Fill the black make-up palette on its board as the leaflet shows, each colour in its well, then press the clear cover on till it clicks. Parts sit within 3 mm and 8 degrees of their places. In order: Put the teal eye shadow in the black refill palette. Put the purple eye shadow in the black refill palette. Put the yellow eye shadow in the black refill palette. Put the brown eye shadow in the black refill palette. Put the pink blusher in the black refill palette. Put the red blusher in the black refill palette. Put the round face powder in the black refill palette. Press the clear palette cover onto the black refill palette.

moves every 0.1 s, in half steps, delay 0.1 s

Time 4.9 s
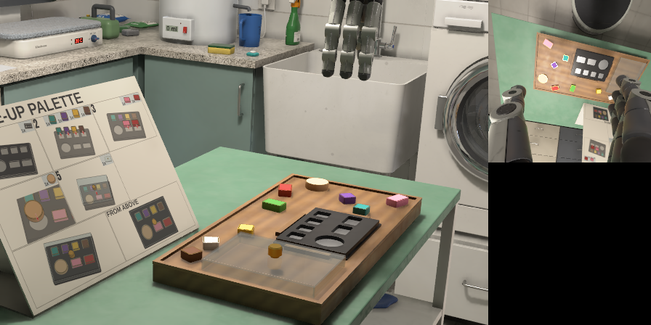C517 R549559606500600500471500404152t500408676i530590678m500590678r470590678e618467538

hold
Ri500503499r500503499
Ri500513494r500513494
Ri500520490r500520490
Ri500528482r500528482
Ri500522485r500522485
Ri500515489r500515489
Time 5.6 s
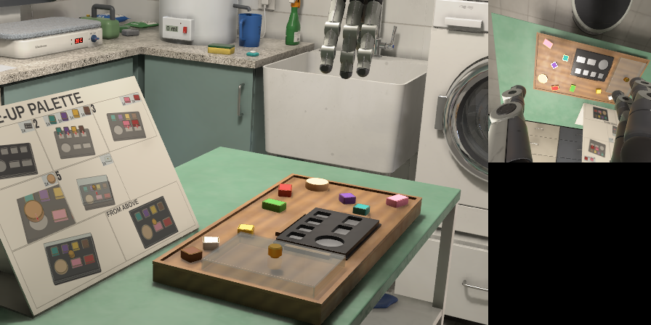C517 R549559606500600500471500404152t500408676i530609669m500590678r470609669e618467538

Ri500507494r500507494
hold
Rt500501500i500501499m500499500r500501499
R503510500t500509500m500491500
R504528502500502500500t500512500m500488500
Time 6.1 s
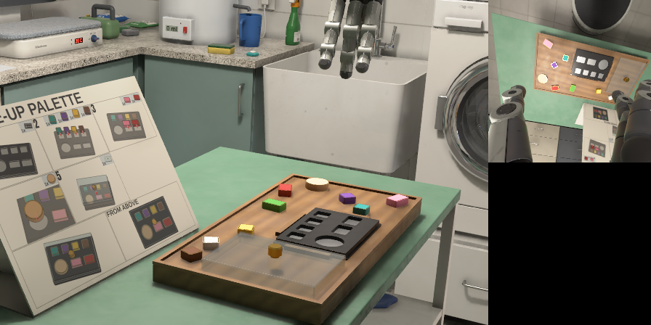C517 R549559606500600500471500404152t500408676i530621660m500589678r470621660e618467538

R508554503499506501500t500511500m500489500
R513578505496508501500t500509499m500490499
R514594506496510501500t500508499m500489499
R517600506497510503500t500507500m500489500
R518602505497510503500t500507500m500488500
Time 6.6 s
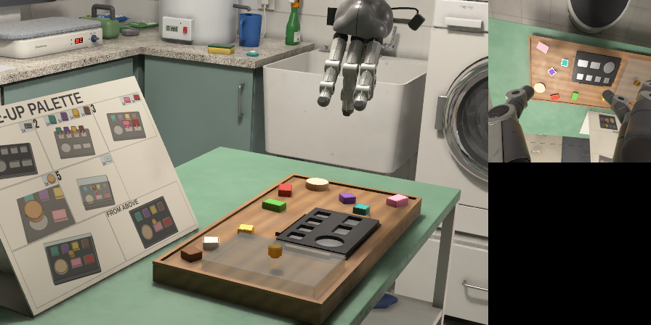C517 R552578607499600497465497407123t500424676i530623659m500570678r470623659e616469543

R517602506497512503500t500507500m500487500
R514604506497512503500t500508500m500488500
R513602505499510501500t500508500m500488500
R510592502499508501500t500508499m500488498
R507576502500506503500t500509500m500488494
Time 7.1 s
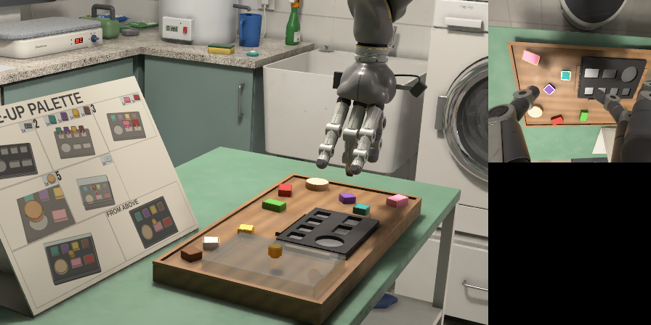C517 R556607609498600494455494411096t500434676i530623659m500553678r470623659e611477554

R507556502t500509499m500488488
R503536500t500510500m500487484
R500520500500500500500t500510500m500489488
R500508500t500510499m500489493
Rt500512492m500491498
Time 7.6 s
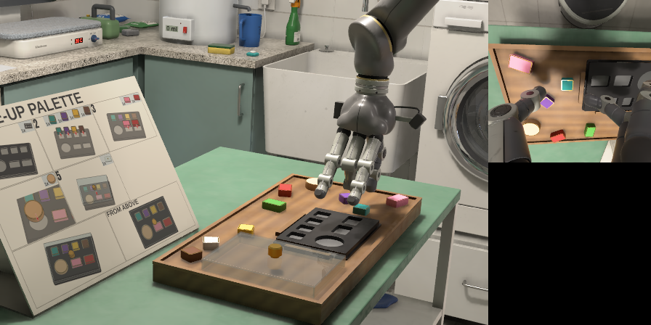C517 R557619609497600494453493412063t500446676i530623659m500532661r470623659e609482560

Rt500512488m500494500
R500500500t500513484m500497500
Rt500512488
Rt500509493
Rt500507498
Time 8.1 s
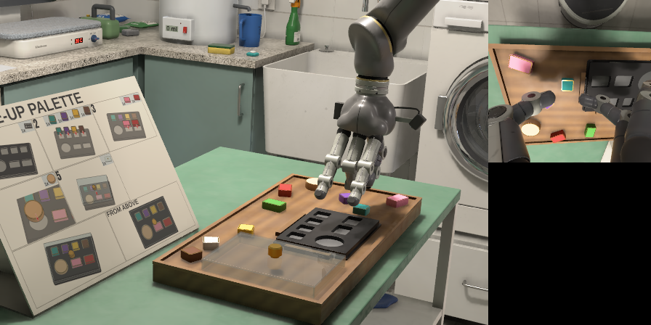C517 R557619609497600494453493412036t500466659i530623659m500526660r470623659e608483560

Rt500505500
Rt500496503i500501499m500495498r500501499
Rt500503500i500503498m500499500r500503498
hold
Ri500502498m500502501r500502498
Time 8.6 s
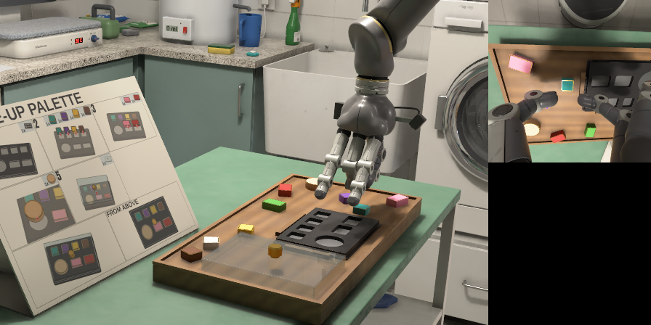C517 R557619609497600494453493412030t500469659i530623658m500523659r470623658e608483560

hold
R501504499
R501514499
R504524499
R504532499
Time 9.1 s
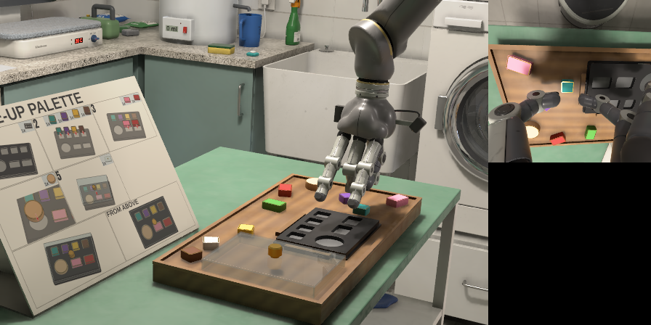C517 R557621609497600494453493412029t500473658i530625657m500525660r470625657e608483561

R504534499
R501526499
R500516500
hold
R501502499
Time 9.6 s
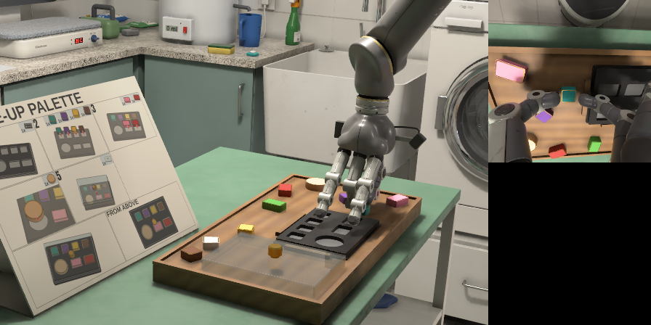C517 R558628609497600494453493412029t500473658i530625657m500525660r470625657e607487564

hold
R500500500
Rt500504500m500495500
hold
Rt500504500m500495500
Rt500504500m500495500
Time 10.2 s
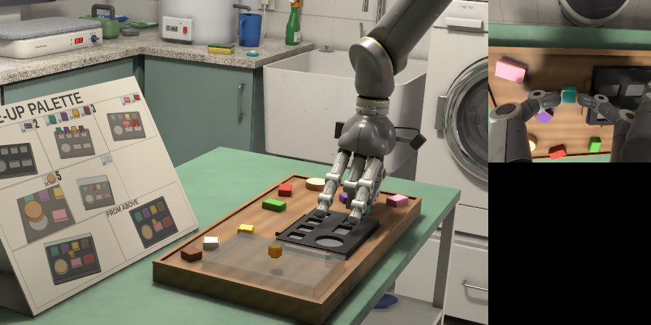C517 R558628609497600494453493412023t500475658i530625657m500522660r470625657e607487564

Rm500495500
Rt500503500m500495500
Rt500500499i500498501m500497498r500498501
Ri500494505r500494505
Ri500493506r500493506
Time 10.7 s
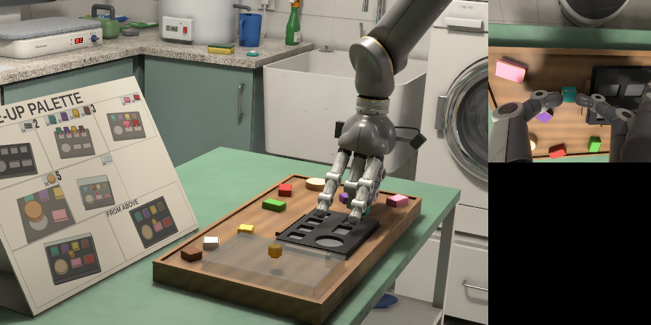C517 R558628609497600494453493412018t500477659i530624657m500518661r470624657e607487564

R500498500i500494505r500494505
R500492500i500493505r500493505
R499480499500506500500t500502499i500493505m500497499r500493505
R492470491500516500500
R477466472500534500500
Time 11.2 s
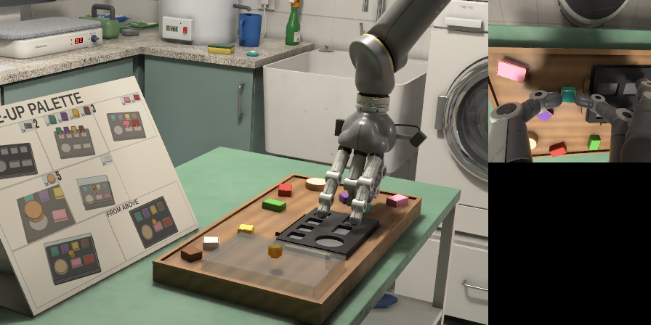C517 R558626609497600494452493413018t500476658i530614665m500518660r470614665e607485563

R462468454501550499500
R452478446501558499500
R449488443500560500500
R451494445500560500500
R451496442500562497500i500499501r500499501
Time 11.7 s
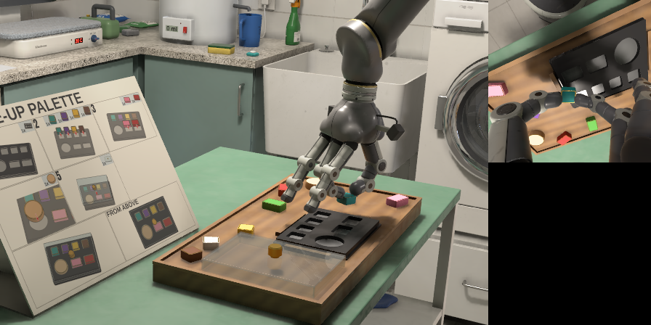C517 R548619597495600496418494444018t500476658i530612667m500518660r470612667e601480551

R449498440500562497500
R449502440500560500500
R451504442500560500500
R451506445501560499500
R455512449501558499500
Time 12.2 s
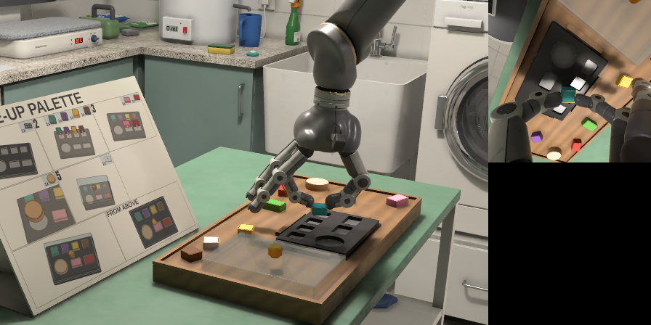C517 R534619581495600500400495500018t500476658i530611668m500518660r470611668e590479537

R464516459500552500500
R480518475499540501500
R490516490499526501500
R497508497500512500500
R499502499
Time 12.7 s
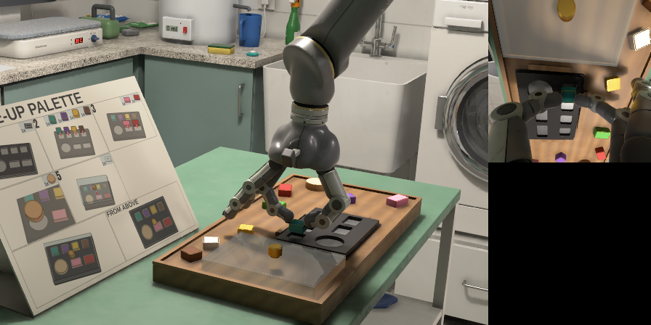C517 R526623571496600502410496543018t500476658i530611668m500518660r470611668e582482529

hold
hold
R500502500500500500500
R500504500
R499506501
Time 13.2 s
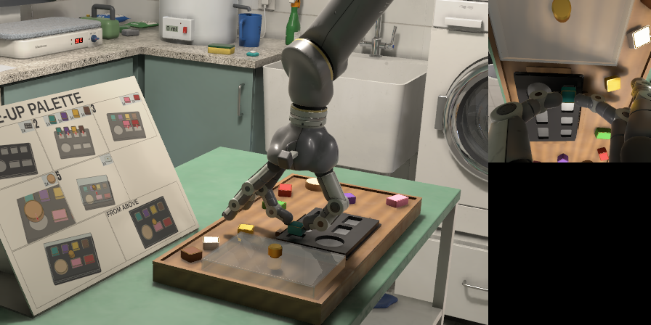C517 R525624571496600502410496544018t500476658i530611668m500518660r470611668e581482528

R497508500
R500510500
R500510500
R500508500
R500504500
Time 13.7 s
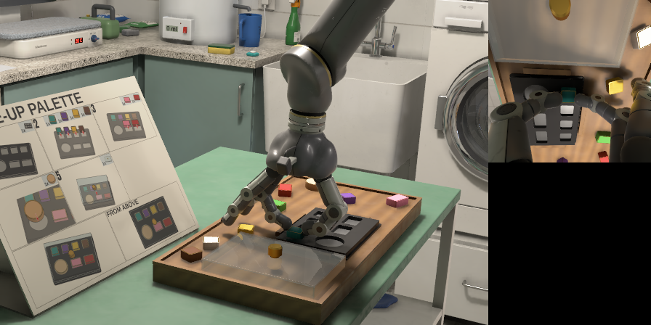C517 R525626571496600502410496544018t500476658i530611668m500518660r470611668e580484529

hold
hold
R500502500m500498499
Rt500501500m500499500
Rt500499500m500501500
R500496500t500497500m500503500
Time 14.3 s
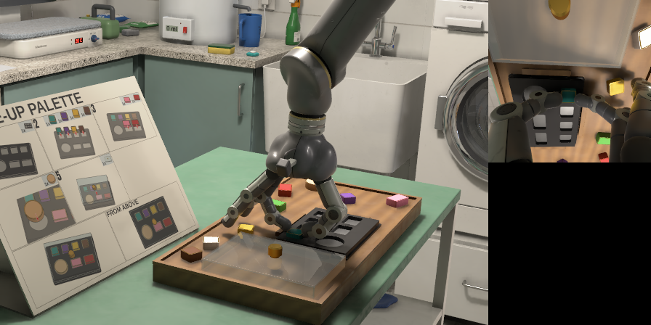C517 R525627571496600502410496544018t500476658i530611668m500518660r470611668e580484529

R501484501t500495500m500504500
R505470509500496500500t500497500i500506496m500506500r500506496
R517464533500488500500i500510493m500505500r500510493
R531466559500480500500i500511492r500511492
R542476576500474500500i500508493r500508493
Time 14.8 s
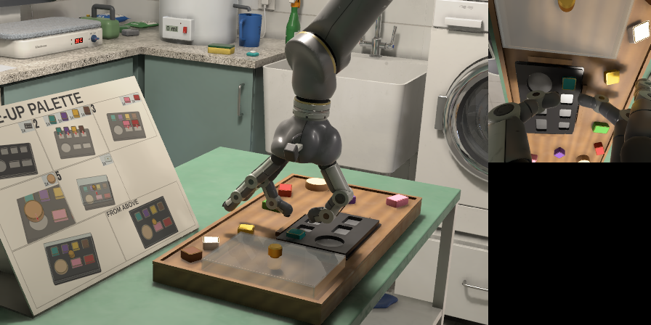C517 R528620576496600502408495538028t500473658i530618663m500524660r470618663e583481530

R546488583500470500500
R546496586499466501500i500504496r500504496
R544500588500464503500
R547502588501464501500
R548500586500464500500
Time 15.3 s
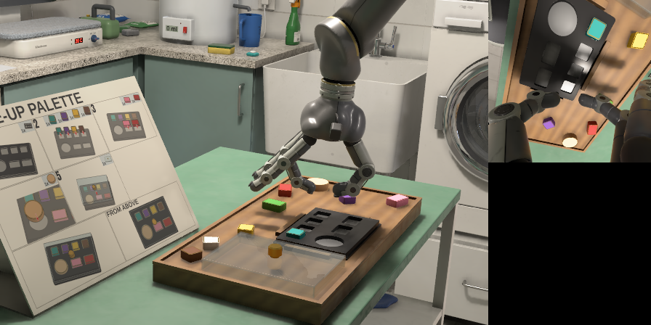C517 R540618600494600500400494507029t500472658i530620661m500525660r470620661e592481545

R546502583499466501500
R543506581500468503500e523522550
R536512568501470501500
R527516552501474501500
R517518533500484500500
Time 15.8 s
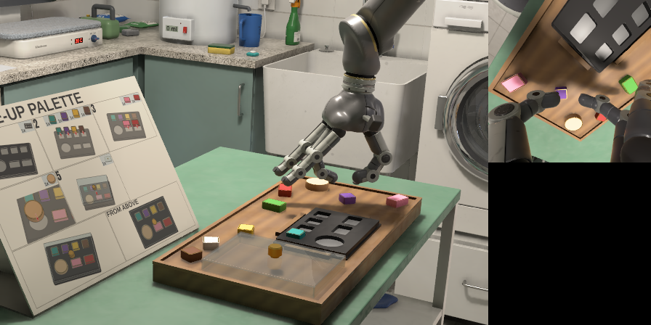C517 R551620621493600498403493475029t500472658i530620661m500525660r470620661e599487559

R509516516500490500500
R501510504
R500504500
hold
R500500500
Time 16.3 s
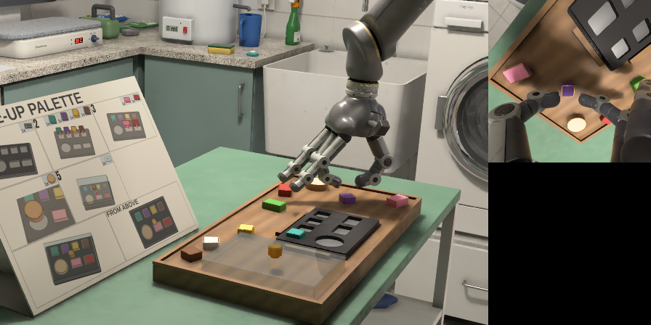C517 R553623624493600497405493469029t500472658i530620661m500525660r470620661e600490564

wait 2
R500510500
R500522500
R500524500
R501518499
R501510499
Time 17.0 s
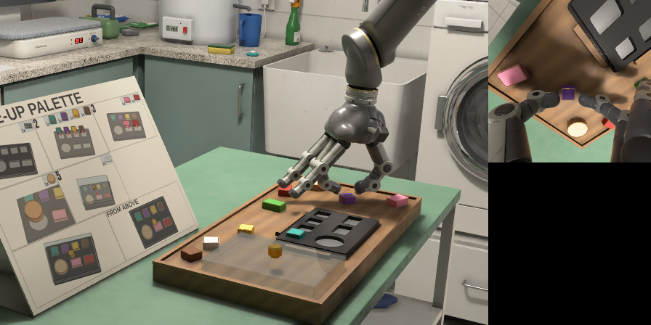C517 R553627624494600497405493469029t500472658i530620661m500525660r470620661e599492565

hold
hold
hold
Rt500505500i500504496m500495500
hold
Rt500505500m500495500
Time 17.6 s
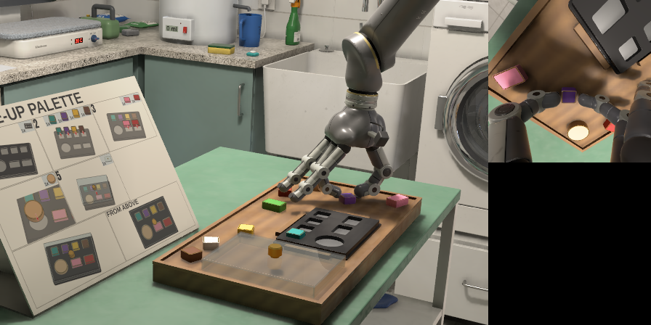C517 R553628624493600497405493469028t500473658i530620661m500524660r470620661e599493566

Rt500503500m500495500
Rt500503500m500495500
Rt500499500m500499500
Rt500500499i500504497m500497498r500503497
Ri500501499r500500499
R500500500t500502499i500499501m500496498r500499501
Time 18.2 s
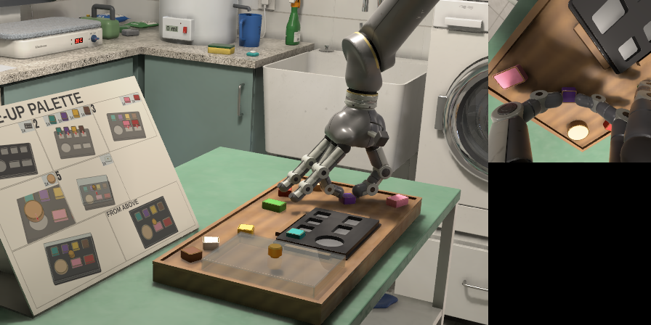C517 R553628624493600497405493469018t500477658i530621660m500519660r470620661e599492566

R500496500i500497503r500499501
R499488499500502500500i500495504
R497476497500504500500i500497502m500497499r500499500
R491468481500512500500i500498502
R476464454501524499500i500497502
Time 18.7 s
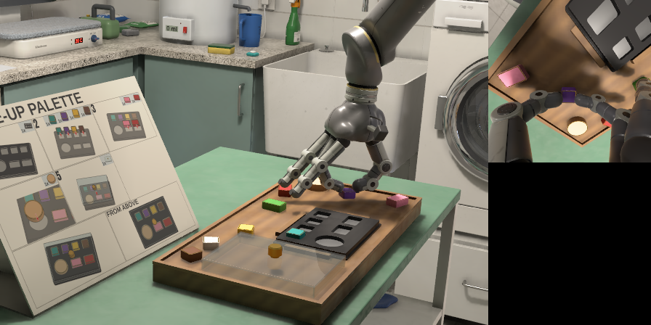C517 R553624624493600498404493472018t500477658i530616664m500518660r470616664e600491564

R462468431501532499500i500496503r500495503
R454480417500534497500i500498501
R454492414500536497500i500498501
R453498412499536499500
R453500412499536499500i500497502r500499501
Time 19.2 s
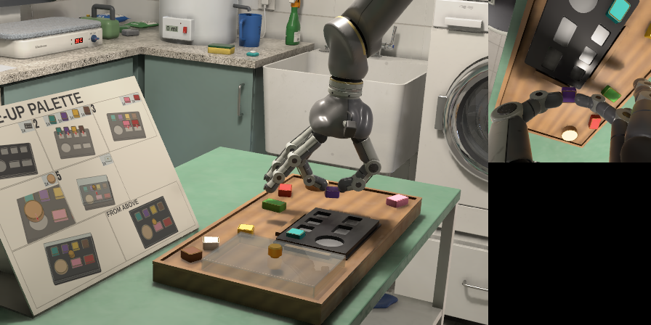C517 R542619603494600500400494503018t500477658i530613666m500518660r470611667e594483549

R456504415499536499500
R458510421499536499500
R465514437499534499500
R476516457499530499500
R487518477500520500500
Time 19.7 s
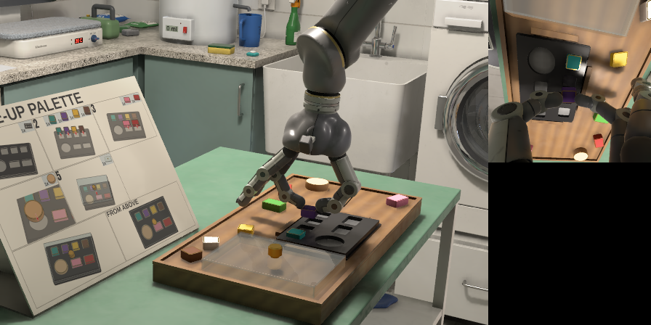C517 R531621582496600501407496537018t500477658i530610668m500518660r470611668e586481535

R496514490500512500500
R500508497
hold
hold
hold
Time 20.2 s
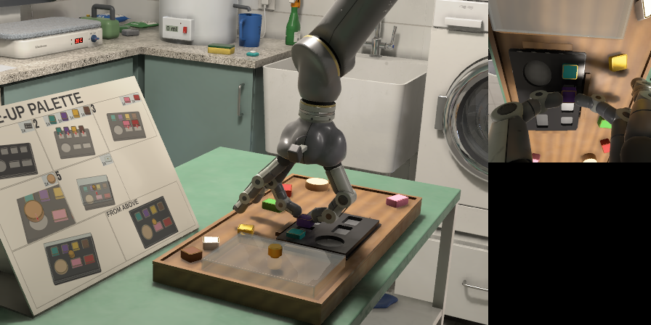C517 R530624580496600502410496544018t500477658i530610668m500518660r470611668e583483533

R500502500
R500506500
R500510500
R499510499
R499508499
R500508500
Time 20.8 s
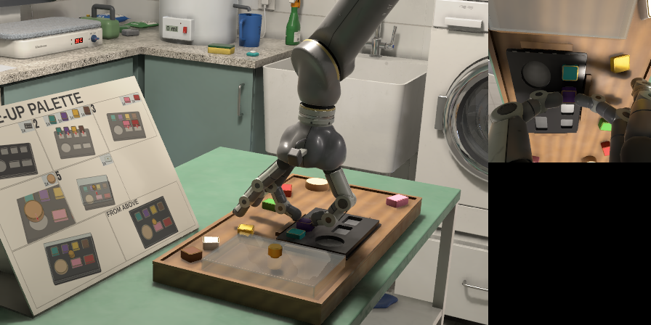C517 R530625580496600501410496544018t500477658i530610668m500518660r470611668e582484534

R500506500
hold
hold
R500502500
Rt500501500m500499500
Rt500499500m500501500
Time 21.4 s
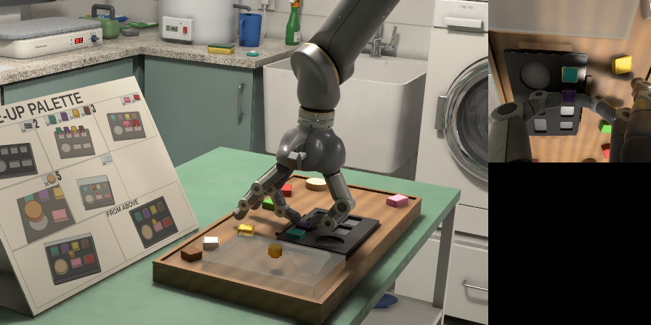C517 R530627580496600502410496544018t500477658i530610668m500518660r470611668e581484534

R500496500t500497500m500502500
R500482500t500496500m500504500
R494468500t500496500i500506496m500506500r500506496
R468462495501492501500i500510493r500510493
R439464491501484501500t500499500i500511492r500511492
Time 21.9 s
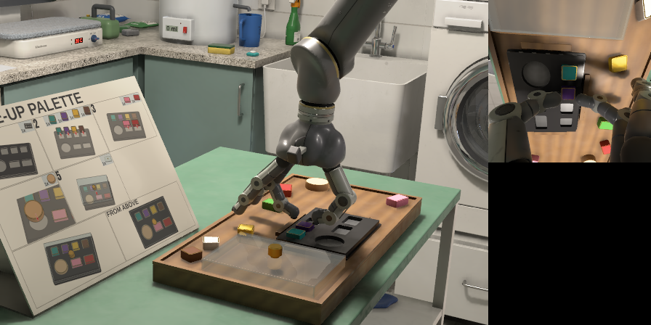C517 R529623580496600502410496544025t500474658i530611667m500522660r470612667e583483533

R421478486500476500500i500508493r500508493
R414496488501472501500i500505496
R425510491501472501500i500503497r500502498
R442516491500476503500i500505496r500505496
R466518496500486503500r500505496
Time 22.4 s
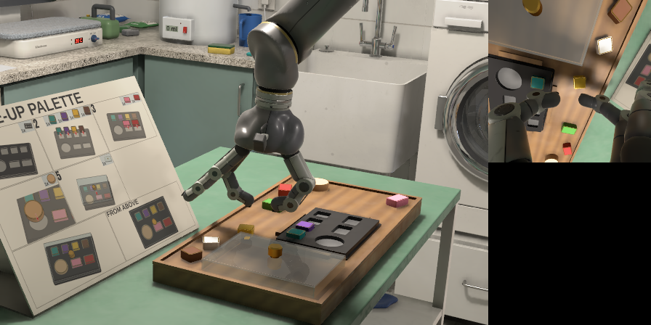C517 R509619577495600501403495523029t500473658i530621660m500525660r470620661e577488533

R486518497500494503500r500504496
R496512498i500501499
R500506500
Rr500504496
R501500501
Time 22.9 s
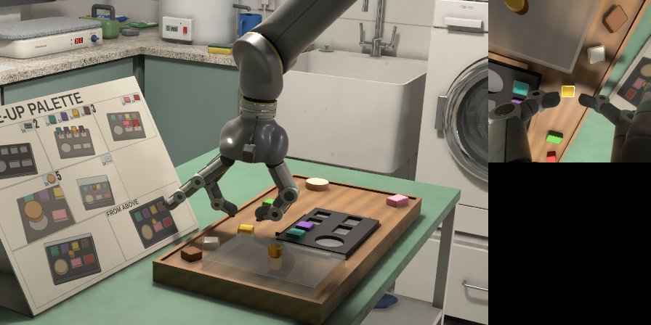C517 R504623576493600501402493516029t500473658i530625657m500525660r470621660e574492534

Rr500505496
hold
R500502500
R500512500r500501499
R500520500
